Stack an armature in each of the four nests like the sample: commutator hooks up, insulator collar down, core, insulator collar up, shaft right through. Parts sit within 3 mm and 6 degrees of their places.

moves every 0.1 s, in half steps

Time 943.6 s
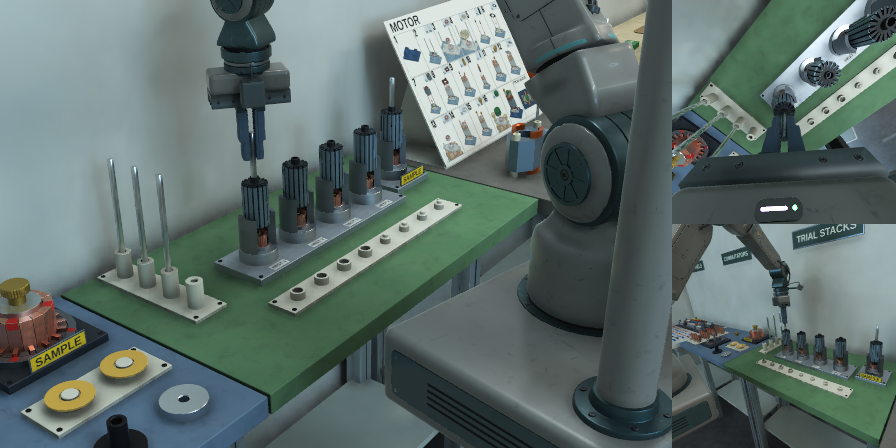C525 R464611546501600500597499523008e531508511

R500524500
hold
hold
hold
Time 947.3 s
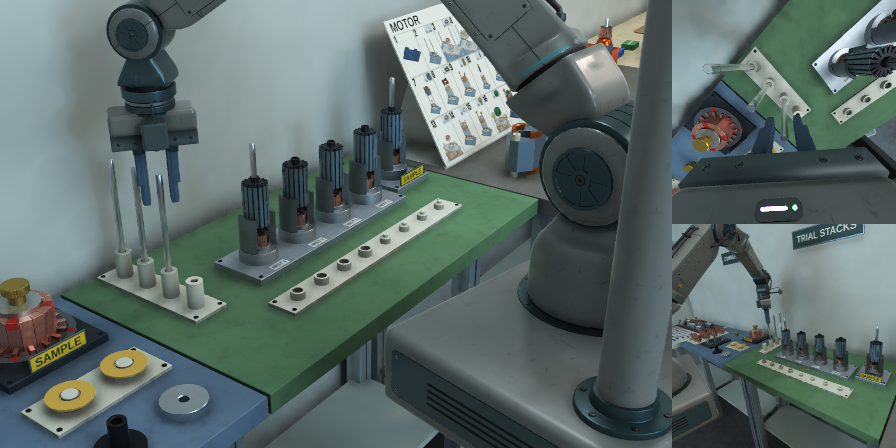C525 R434616522500600501597499524026e510516505

R502500499500500500474
hold
R500500500
hold
hold
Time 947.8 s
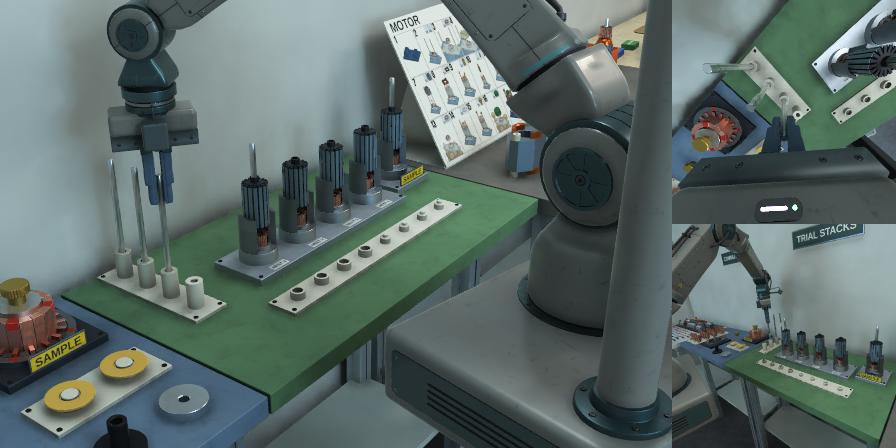C525 R434616521500600501597499524008e510516505

hold
R500486500
R500468500
R500436500
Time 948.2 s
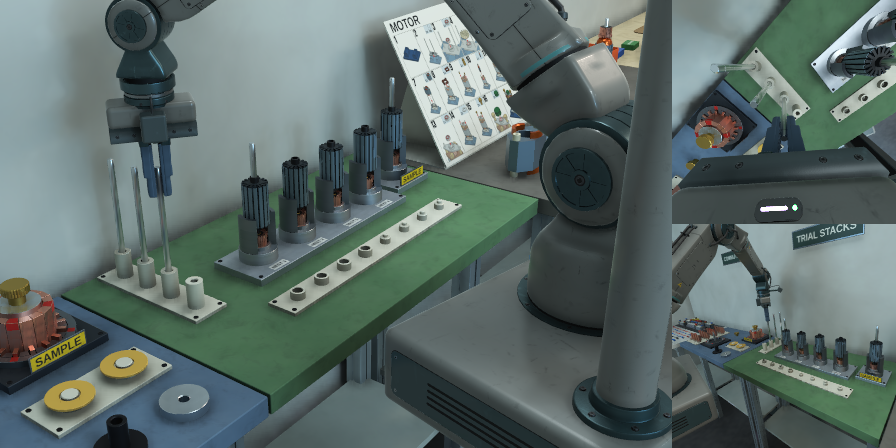C525 R434612521501600501597499524008e511515504

R503412503
R510400518e532472493
R521406539e536478502
R534422564e539482510
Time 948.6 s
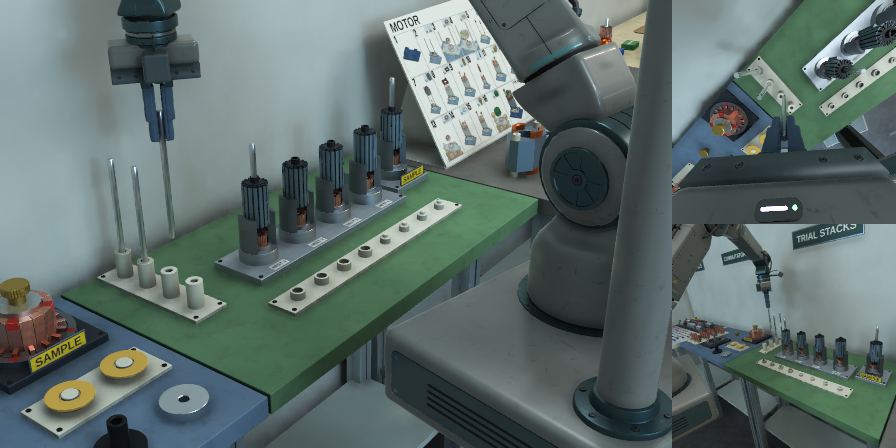C525 R437593527500600501597499524008e517510502

R546438578e540484513
R557452584e542484517
R567460587e545486518
R574466582
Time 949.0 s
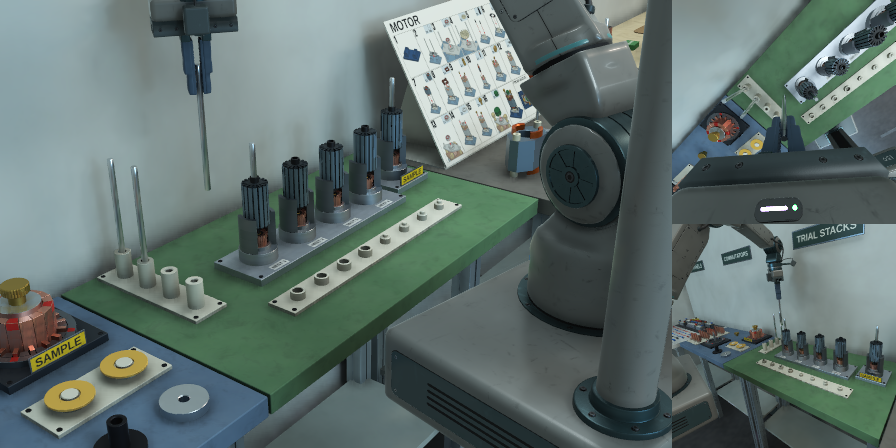C525 R449583544500600501597500524008e526506506

R578468578
R583472573
R588476569
R589484562
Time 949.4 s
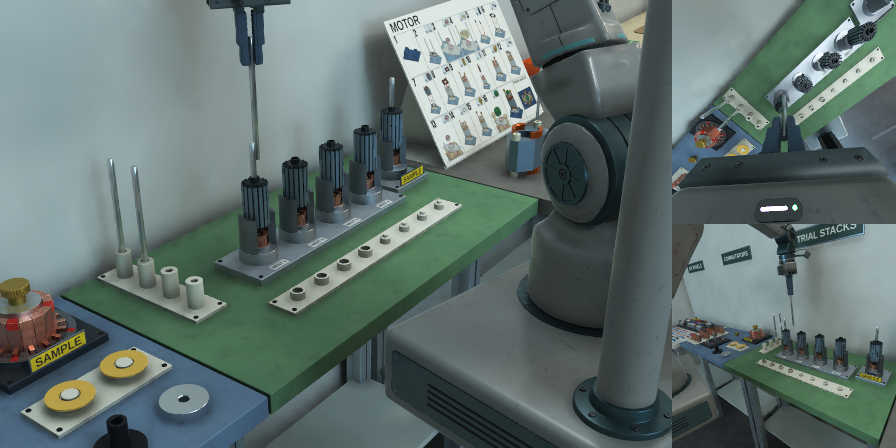C525 R467578558500600501597500524008e536503507

R585490551
R562502534
R537510521
R515510509
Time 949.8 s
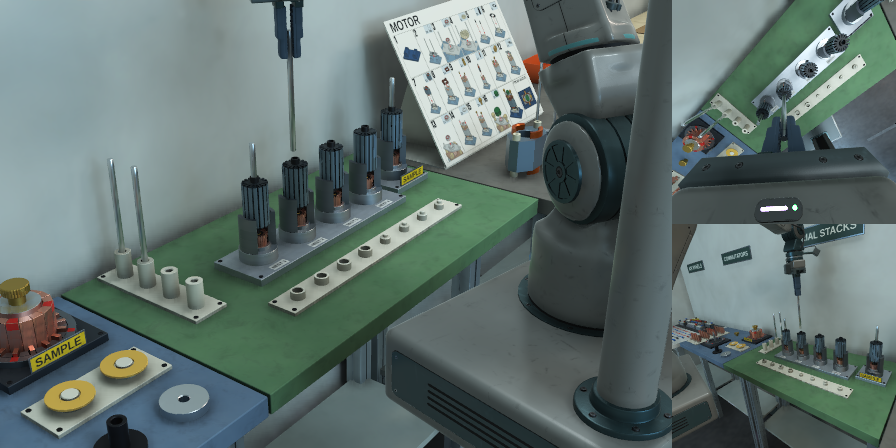C525 R478578564500600501597500524008e542501507

hold
hold
hold
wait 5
R502508499
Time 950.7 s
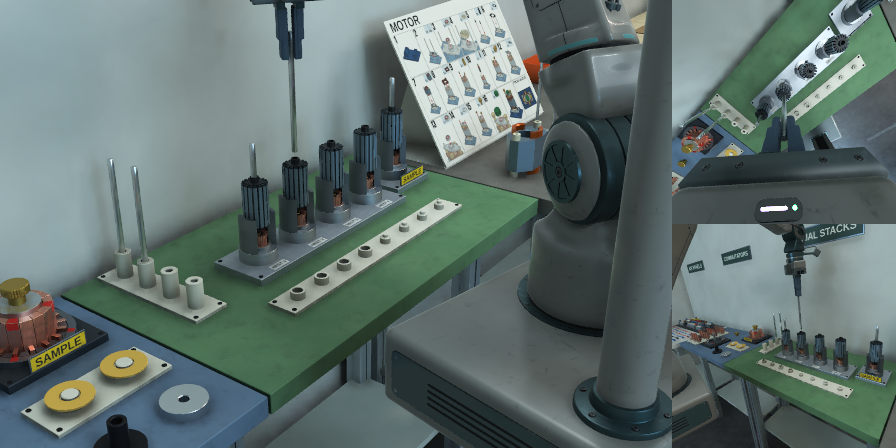C525 R479579564500600501597499524008e543501507

R502516499
R500522500
R500524500e502506510
R499526498e502506510
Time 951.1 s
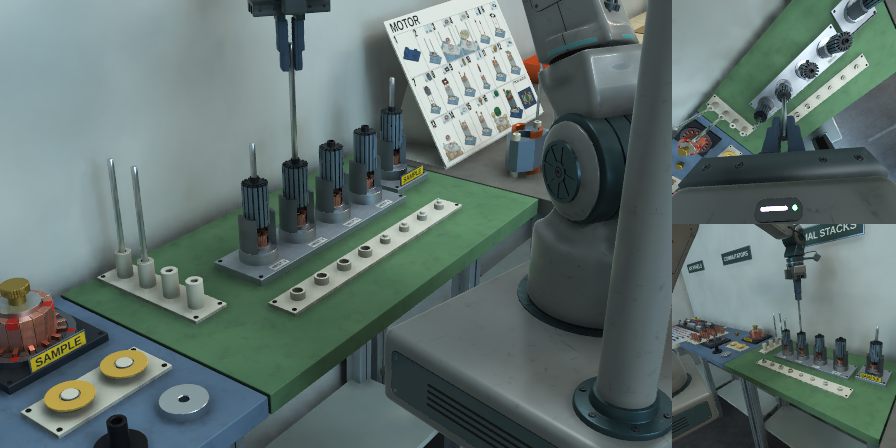C525 R479583564501600501597499524008e543502508

R500524500
R499514498
R500506500
hold
hold
